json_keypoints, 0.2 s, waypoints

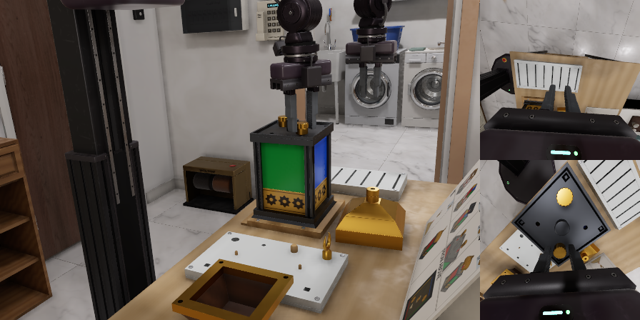R 465 -16 188, 0 0 -100, 58 81 0, 34. L 534 278 206, 0 0 -100, 100 0 0, 18. Base. Camera 758 -798 376, -47 83 -29, 88 47 -6
{"right": {"points": [465.2, -15.4, 308.5, 449.6, -37.4, 188.5, 481.0, 6.1, 188.4]}, "left": {"points": [534.1, 277.2, 326.4, 552.7, 277.6, 206.3, 514.9, 277.7, 206.4]}, "base": [0.0, 0.0, 0.000]}

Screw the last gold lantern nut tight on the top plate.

{"right": {"points": [465.4, -15.2, 308.5, 457.3, -21.7, 188.6, 473.2, -9.5, 188.5]}, "left": {"points": [533.9, 277.0, 326.6, 552.5, 277.1, 206.6, 514.8, 277.1, 206.6]}, "base": [-0.4, 0.2, 0.000]}
